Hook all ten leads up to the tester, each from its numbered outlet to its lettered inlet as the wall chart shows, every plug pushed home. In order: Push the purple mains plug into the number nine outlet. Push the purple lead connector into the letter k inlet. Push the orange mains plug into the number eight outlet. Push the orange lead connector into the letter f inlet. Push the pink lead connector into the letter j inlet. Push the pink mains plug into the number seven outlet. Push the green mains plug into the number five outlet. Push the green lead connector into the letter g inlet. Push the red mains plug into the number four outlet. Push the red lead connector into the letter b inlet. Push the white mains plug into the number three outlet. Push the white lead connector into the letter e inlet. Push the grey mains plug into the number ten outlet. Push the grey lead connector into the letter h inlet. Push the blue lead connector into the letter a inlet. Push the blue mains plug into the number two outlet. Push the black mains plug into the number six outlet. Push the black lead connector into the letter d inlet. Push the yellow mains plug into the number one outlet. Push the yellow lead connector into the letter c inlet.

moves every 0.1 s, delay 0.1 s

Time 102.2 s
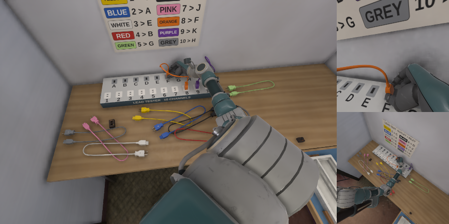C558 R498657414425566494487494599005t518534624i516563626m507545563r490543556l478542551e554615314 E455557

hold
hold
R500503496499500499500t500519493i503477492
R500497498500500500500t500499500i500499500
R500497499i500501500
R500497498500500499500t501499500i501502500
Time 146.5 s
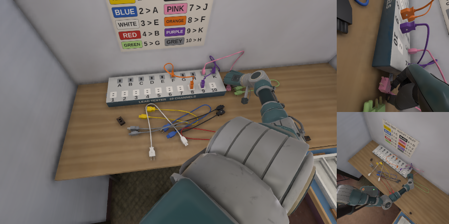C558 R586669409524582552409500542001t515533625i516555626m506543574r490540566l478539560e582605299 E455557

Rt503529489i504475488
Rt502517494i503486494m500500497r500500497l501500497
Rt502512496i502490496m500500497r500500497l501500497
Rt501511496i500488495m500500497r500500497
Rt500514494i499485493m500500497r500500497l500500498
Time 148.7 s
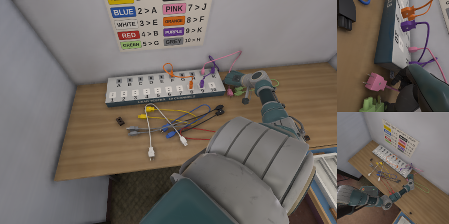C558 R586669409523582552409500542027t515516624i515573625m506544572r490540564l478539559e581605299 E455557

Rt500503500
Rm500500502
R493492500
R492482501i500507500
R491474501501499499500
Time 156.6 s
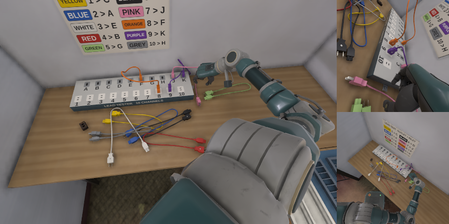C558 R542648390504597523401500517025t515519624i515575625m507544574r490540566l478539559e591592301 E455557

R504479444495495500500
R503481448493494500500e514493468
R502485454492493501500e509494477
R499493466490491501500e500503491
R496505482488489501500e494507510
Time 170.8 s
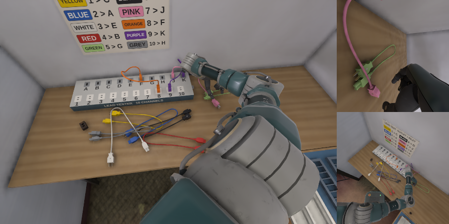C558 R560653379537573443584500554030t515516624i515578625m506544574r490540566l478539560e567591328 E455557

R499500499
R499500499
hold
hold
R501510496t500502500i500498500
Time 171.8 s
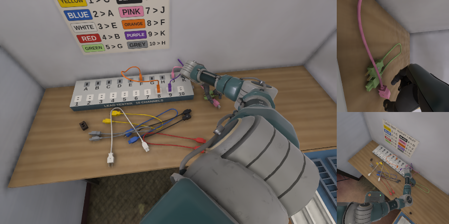C558 R561663377537573443584500555022t516521624i515573625m506544574r490540566l479539560e565595326 E455557

R503507494t500502501i500497501m500500501r500500501
Rt500503500i500496500
Rt500504499i500495499m500500499r500500499
Rt501516496i502484495m500500497r500500497l500500498
Rt500502500i500497500m500500499r500500499l500500499
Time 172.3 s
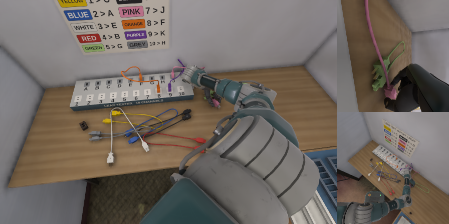C558 R562667375537573443584500555015t515525624i515567625m506543574r490540566l479539560e565597325 E455557

Rt501507498i501493498m500500499r500500498l500501498
R500498498t499493502i498508502m500500502r500500502l500500501
R501498498t499495501
Rt499494502i498508502
Ri500503501
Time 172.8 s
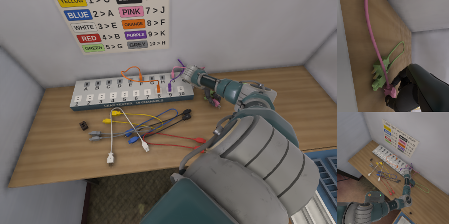C558 R563667375537573443584500555011t515528624i515565625m506543574r490540566l479539559e566596325 E455557

hold
Ri500499500
R499499499t500507500i500493500
R498498500501499501500
Rt500507500i500493500
Rt500506500i501493500
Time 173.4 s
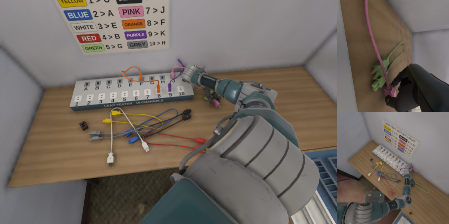C558 R562667376537574444583500555007t515531625i515562626m506543574r490540566l479539559e566596325 E455557

Rt500506500i501493500
Rt501505498i501494498
Rt501513495i502486494m500500497r500500498l500501498
Rt503521491i504479490r500500497l501500497
Rt503524491i504478490m500500497
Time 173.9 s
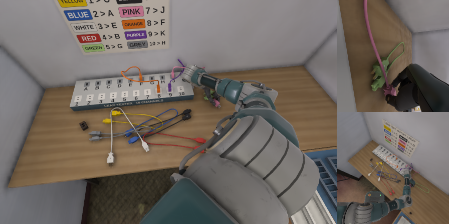C558 R562667376537574444583500555003t515533624i516558626m506544573r490540565l479539559e566596325 E455557

Rm500500497r500500497l501500497e497504498
R500499499m500500497r500500497e495512493
Ri499478490m500500497l500500498e492520488
Rt506522492m500500497r500500497l500500498e490523486
Re488523486
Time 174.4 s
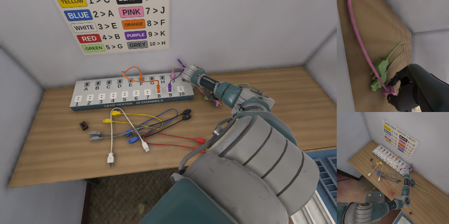C558 R562667376537574444583501555000t512536624i523558626m506544568r490540561l479539555e565601323 E455557

R500500499t509521492i497477489m500500497r500501497l500501498e486523486
Re484523486
R501500499501499499500t511521492m500500497r500501498l500501498e482521486
Ri501477490m500501498r500501498e481519487
Ri502478491m500501498l500501499e479518488
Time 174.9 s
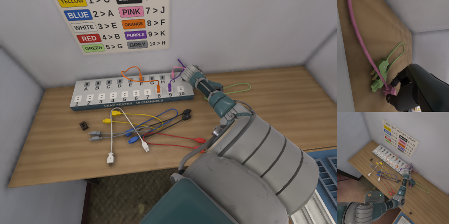C558 R562667376537574444583500556002t515534624i518558625m507544564r490541558l479540552e558612315 E455557

Re476517490
Rt502524490i504480491r499501499e474516491
R501500498e473514492
Re472512493
Rt501522491i502477490r500501499e470510494
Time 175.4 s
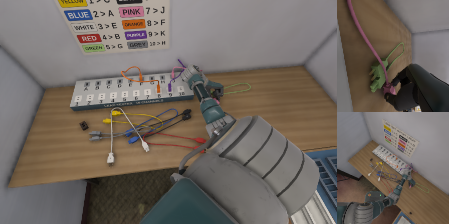C558 R562667376537574444583500556002t519535624i519559626m507545563r490542556l478541551e546621309 E455557

Re469508496
Re468506497
R501499499e467504499
Re467502500
R501498498500501499500e468499501
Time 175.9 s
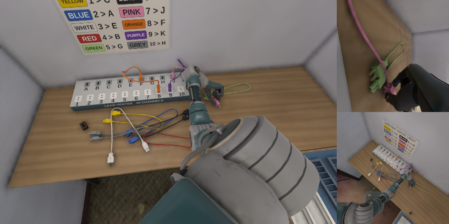C558 R562667376537574444583501556002t518535624i516559626m507545563r490543556l478541551e530625306 E455557

R500488494e477500498
R500476490501500500500e489503493
R500471476t501521492
R501474461502500501500
R500480447502500501500
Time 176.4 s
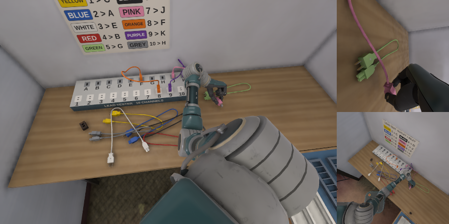C558 R562658369537575445583500556002t518535624i516559626m507545563r490543556l478541551e520627301 E455557

R499482441503500501500
R497482443503500502500t500521492
R494480449504500503500e502508457
R488479465506500504500e509505470
R482478481507501505500e510502486
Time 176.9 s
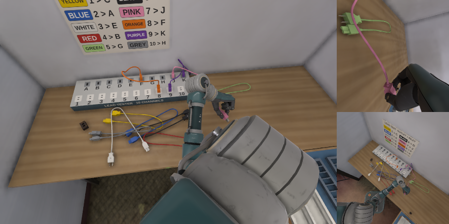C558 R561648343533580451583500556002t518535624i516559626m507545563r490543556l478541551e520634277 E455557

R476478501508501505500e500499505
R470480517510502506500e488497519
R464485525511505507500
R460489524512509507500t499521492
R456492518513512506500e475493517
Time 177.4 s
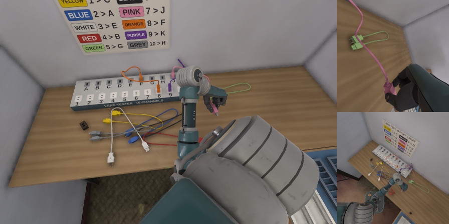C558 R546639348522591464586500551002t518535624i516559626m507545563r490543556l478541551e517634278 E455557

R452494511515515506500e474493509
R450496504516518507500e467491499
R448497500517519507500e463490492
R448497496519517506500e471493485
R450496494521514505500e483498479
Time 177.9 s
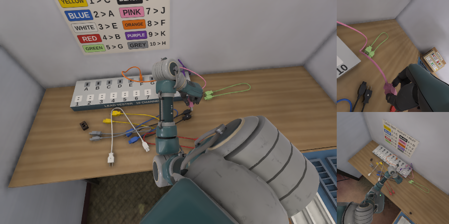C558 R520637353504599487597499524002t515535624i516559626m507545563r490543556l478541551e501629281 E455557

R458496492521510504500e494502476
R475497493514505502500e500502483
R491499496506501501500
hold
hold
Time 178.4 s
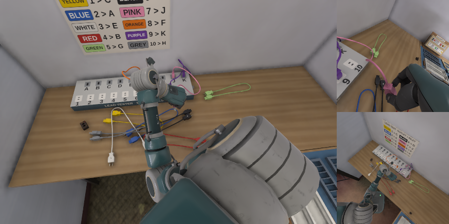C558 R505636352499599512599499513002t515535624i516559626m507545563r490543556l478541551e497629272 E455557

hold
B500501500
B504506500
B513517500
B523529499
B531539499
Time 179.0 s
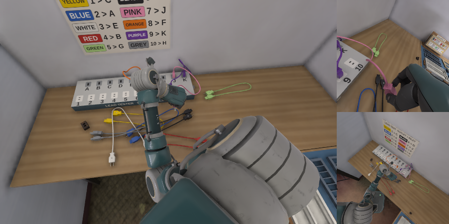C558 R505636351499599511599500513002t515535624i516559626m507545563r490543556l478541551e495629271 E455557

B533543499
B531541499
B524532499
B514518500
hold
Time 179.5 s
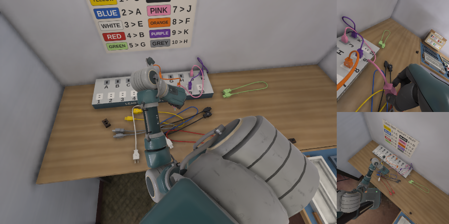C558 R506636352499599511599499513002t515535624i516559626m507545563r490543556l478541551e499629272 E455557

hold
hold
hold
hold
hold
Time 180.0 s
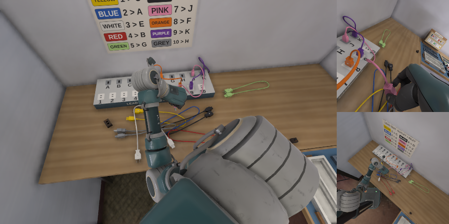C558 R505636351499599511599500513002t515535624i516559626m507545563r490543556l478541551e496629272 E455557

hold
hold
hold
hold
R501497496511500501500e516506489
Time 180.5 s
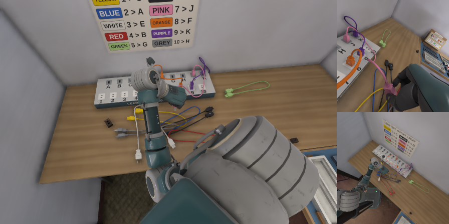C558 R506636352499599511599500513002t515535624i516559626m507545563r490543556l478541551e497629272 E455557

R501496494522501503500e534512477
R502496493527501504500e545514473
R501498497526501504500e548511479
R499501506525501503500e549507489
R497504515523501503500e547504501
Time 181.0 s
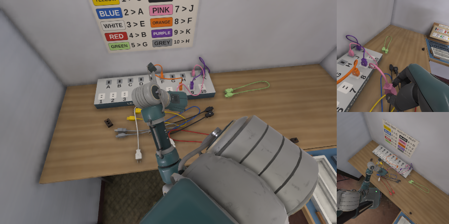C558 R506635352495590543599500512002t515535624i516559626m507545563r490543556l478541551e513634263 E455557

R496506524519501503500e536502513
R496507531515501502500e519501518
R495507537510500501500e508500525
R494507540506500501500e507498535
R494508542e507495541
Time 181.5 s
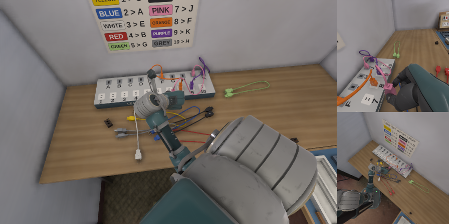C558 R503638366492572569599501511002t515535624i516559626m507545563r490543556l478541551e528635269 E455557

R495509540e509493543
R496511533e510493536
R497514525e505494525
R497517518e500496513
R498517512
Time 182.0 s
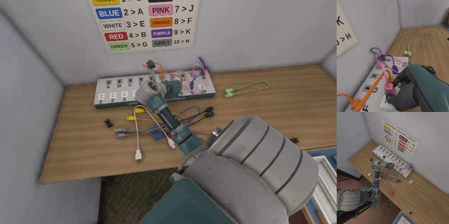C558 R501644385492571570599501510002t515535624i516559626m507545563r490543556l478541551e531632287 E455557

R499511506
hold
hold
hold
R500500499501500499500
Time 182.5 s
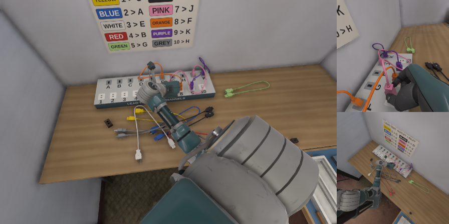C558 R500649389492571570599501511002t515535624i516559626m507545563r490543556l478541551e530632289 E455557

R498504498503499497500
R496508498505499495500
R496508498
R498504499
R500502499501500500500
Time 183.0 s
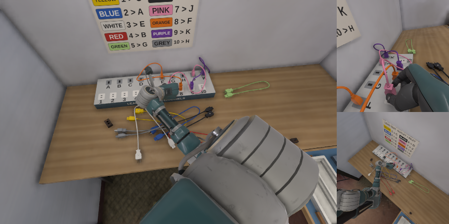C558 R499651389494568573599496512002t515535624i516559626m507545563r490543556l478541551e530632288 E455557

R500503498
R500503498
R500503499
hold
Rt503521492i504476490
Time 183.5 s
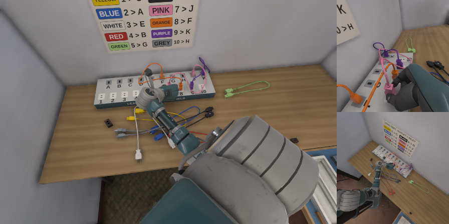C558 R499653389494567574599496512002t515535624i516559626m507545563r490543556l478541551e530632288 E455557

hold
hold
hold
hold
R500500499
hold
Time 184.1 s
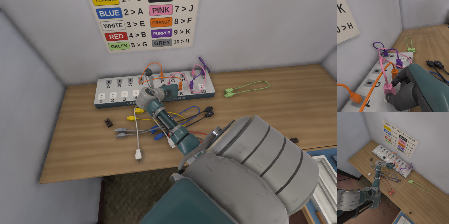C558 R499653389494567574599496511002t516535624i517559626m507545563r490543556l478541551e530632288 E455557

hold
R501503499t504531485i505467482
R501505499t505537480i507461476
R501508498t505538480i507460476
R501510498t505538480
R501513498i508460475
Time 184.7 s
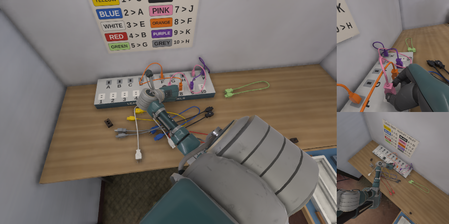C558 R500655389494567574599496511001t517535624i516559626m507545563r490543556l478541551e530632288 E455557

R501512497
R499511497
R497510498
R496510498t502538479i507461476
R495510497
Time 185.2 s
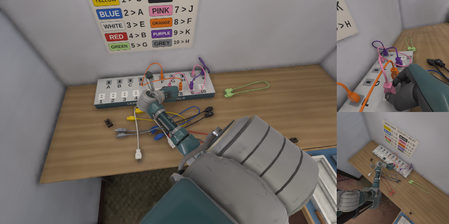C558 R499656390494566575599496511001t519536624i517559626m507545563r490543556l478541551e530633288 E455557

hold
hold
hold
R497511498
R497512498
R497513499
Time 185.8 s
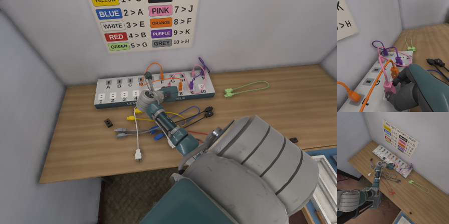C558 R499656390495566575599495511000t519537623i517560626m507545563r490543556l478541551e529633288 E455557

R497515499
R496514499
R495514498
R495513498
hold
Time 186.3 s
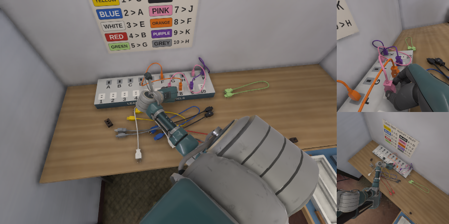C558 R498657390495565576599495511000t520540622i517563626m507545563r490543556l478541551e529633289 E455557

hold
R498504499499500500500t500525488i505464484
R500496499500500500500t499509497i501487497e505500501
R500495499t500499500i500501500
R500496499501499500500t501499500
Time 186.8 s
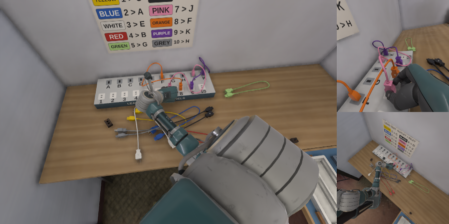C558 R499656389495565575599495511000t519539623i516564627m507545563r490543556l478541551e529632288 E455557

R502492498500494500500t501499499i500502499
R505488498498488500500t501499499i500501499
R507487499497482500500t500497500i500503500
R507489500496477500500
R506492500496474499500t500498500i500501500e548490500
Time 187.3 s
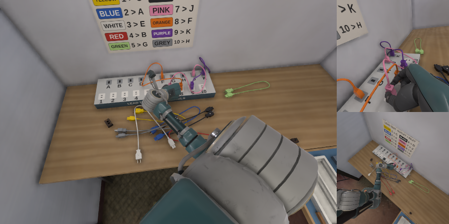C558 R500652389481568571595495530006t519535623i516568626m507545563r490543556l478541551e538632286 E455557

R504494501496474498500t501499499e550485504
R503496501496474498500e548482507
R502497501496474498500t501501499e546478510
R502498501496473497500
R501498501496473497500t500502499
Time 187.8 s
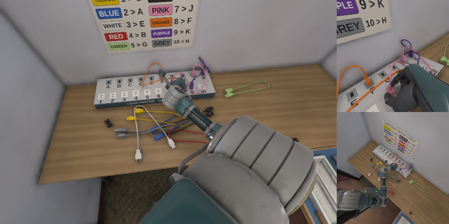C558 R500650389455574550571497570008t520533622i516568626m507545563r490543556l478541551e562625289 E455557

R501498501497474497500t495498501i500493498m500499511r500497510l501498508
R500499502497474496500t496509498i502481494m500499509r500498508l501498506e538460524
R500499502498474495500t497521493i504470489m500500504r500499504l500499503
R499500502498473495500t500527490i506468487m500500497r500500497l500500498
R499501501498473495500t500525490i505472488r500500497
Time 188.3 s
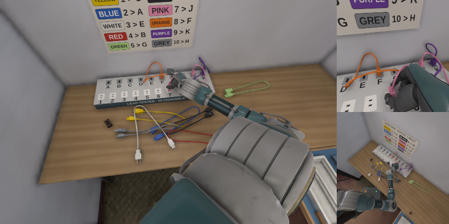C558 R500651389444580521532497595005t519533623i515563625m507544570r490541562l478540556e581607300 E455557

R499501500498474495500t499520493i504476491m500500497r500500497l501501498
R499502500498474495500t497515495i503481494m500500497r500501497l501501498
R499503501498475495500t496510497i502486496m500500497l501501498
R501502501499484496500t496506498i502488497m500500497l500501498
R501501501500493498500t495502500i502490498m500501498r499502499l499501499
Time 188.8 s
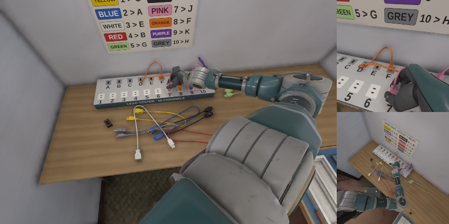C558 R499651390447584495489499599003t521536623i515564625m507543565r491541557l479540552e586579319 E455557

Rt495501500i501492498
Rt497500500i501493499m500501501r499501501l500501502
Rt498499500i500494499m500500502r500500503l501500503
R499500500t499503499i501490498m500500504r500499504l501500504
R500501502t501516494i504477492r500500504l501500504
R501501503t503529486i506464483m500500501r500500502
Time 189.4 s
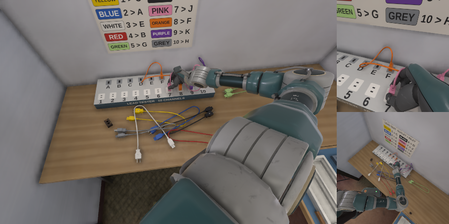C558 R500651390447585495489499599005t516534623i515565626m507544565r490541557l478540551e587576321 E455557

Rt504535482i507460478m500500498r500501500l500501501
R500501502499496499500r500501499l500502501
R499503500t504534482i506460477m500500497r500501498l500502501
R499506499t504535481i507460477m500501498l500502501
R499509498r499501499
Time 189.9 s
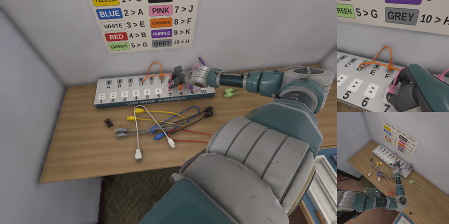C558 R501652391447585495489498599002t516537623i516562626m507544565r490542557l478540550e587576322 E455557

R499512497
R499515496
R499517495
R499520494
R500522493
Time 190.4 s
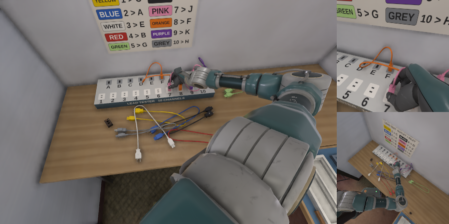C558 R501652392446584497488496599002t516537622i516563626m507545563r490542555l477541549e586578322 E455557

R500522491
R500521490
R501521489
R501521488
hold
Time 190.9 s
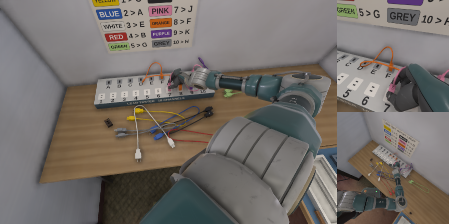C558 R500653391447585497487495599001t517539622i516564626m507545563r489542556l478541549e586579321 E455557

hold
hold
R499522489
R497524489
R496525488
R495527487
